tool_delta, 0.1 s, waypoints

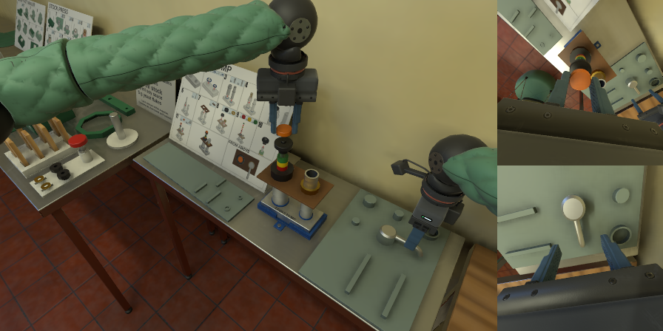R 345 558 381, 0 100 0, 64 0 77, 65. L 63 373 525, 0 100 0, 100 0 -9, 33. Base. Camera 637, -2 68 74, 100 3 0

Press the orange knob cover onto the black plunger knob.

R499499500 L500501507500500500496 B500500500
